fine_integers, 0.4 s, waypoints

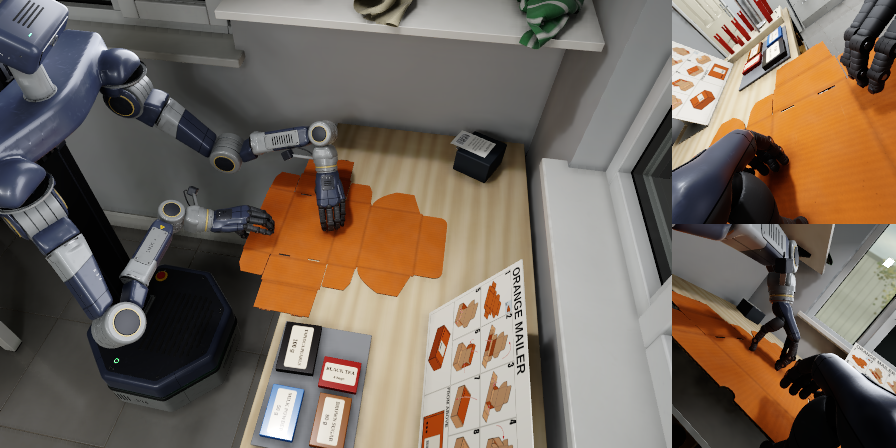R 452 49 823, 54 19 -82, 78 27 57, 63, tips 15 7 124, 21 85 125, 3 85 125, -12 86 122, -28 90 109. L 617 137 817, 1 -1 -100, -32 95 -1, 62, tips 16 -7 124, 21 -84 126, 4 -84 125, -12 -86 122, -28 -88 110. Base. Camera 854 -754 1872, -15 63 -76, 98 21 -1
45184,4948,82343,15669,22080,6931,6277,1523,734,12438,2108,8519,12500,346,8503,12542,-1227,8646,12158,-2820,9035,10888,61713,13668,81699,-5147,30871,-131,6188,1565,-749,12391,2137,-8428,12552,414,-8446,12512,-1230,-8614,12152,-2776,-8812,10950,0,0,0

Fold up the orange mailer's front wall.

47071,4971,85674,15664,22072,6930,5380,1523,862,12454,2072,8526,12500,342,8504,12546,-1231,8630,12157,-2820,9047,10903,61583,13808,80107,-5213,30969,-24,6395,1526,-833,12422,2073,-8686,12578,350,-8767,12620,-1235,-8664,12152,-2771,-8875,10872,6,2,-2
